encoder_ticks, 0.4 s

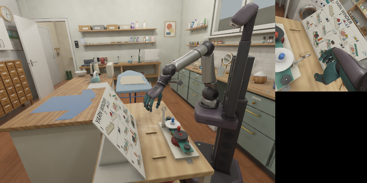R joints -41 15 16 94 -2 32 -14, 365 450 118, 12 -1 -99, 38 92 4, 45, tips 15 17 124, 21 76 125, 4 76 125, -13 77 121, -27 79 110. Torso joints 498. Base. Camera 132 1104 469, 43 -84 -33, -90 -44 -4
1587,2221,2229,3113,2024,2412,1891,45,15,17,124,21,76,125,4,76,125,-13,77,121,-27,79,110,498,0,0,2048

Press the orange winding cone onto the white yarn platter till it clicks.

1613,2321,2130,2972,2041,2452,1932,44,15,17,124,22,76,125,4,76,125,-13,77,121,-27,79,110,498,0,0,2048
